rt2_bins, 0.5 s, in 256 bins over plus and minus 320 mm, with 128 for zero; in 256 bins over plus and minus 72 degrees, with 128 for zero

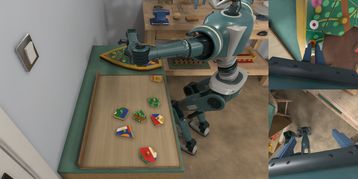R 356 -323 290, 0 0 -100, 0 -100 0, 110. L 466 303 47, 1 0 -100, 14 -99 0, 11. Base. Camera -256 1040 801, 49 -51 -71, -73 -69 0

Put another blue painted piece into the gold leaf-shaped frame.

0 128 128 128 128 128 128 0 128 128 129 128 128 128 190 128 128 128
